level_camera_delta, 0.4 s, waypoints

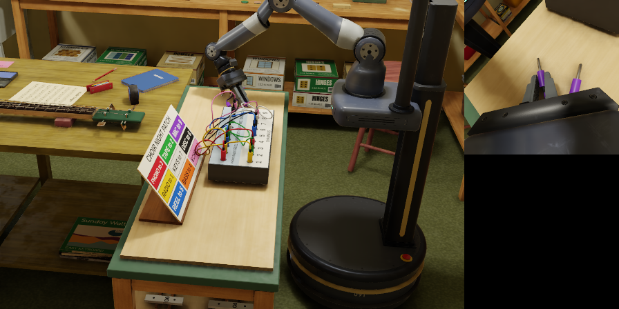R 69 969 2118, 50 71 -49, -70 0 -72, 14. Base. Camera 998, 1 49 87, 100 -2 0

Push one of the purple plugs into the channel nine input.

R500477500501500501486 B500500500
